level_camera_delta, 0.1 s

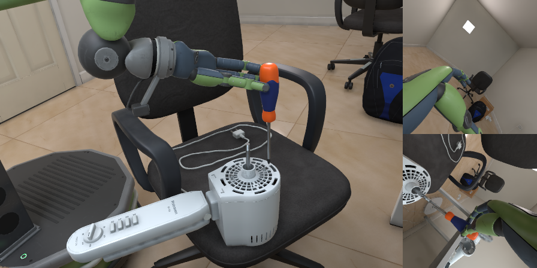R 79 208 502, 93 16 -33, 29 24 93, 21, tips 27 49 145, 24 87 145, 6 82 147. L -295 -27 1281, 96 27 -11, -14 12 -98, 118, tips 15 27 141, 23 -110 144, 6 -110 144. Camera 987, -5 52 86, 100 10 0

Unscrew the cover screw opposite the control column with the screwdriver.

R491501509500552501485t500540485i499477496m500484495 L500500500500500500500
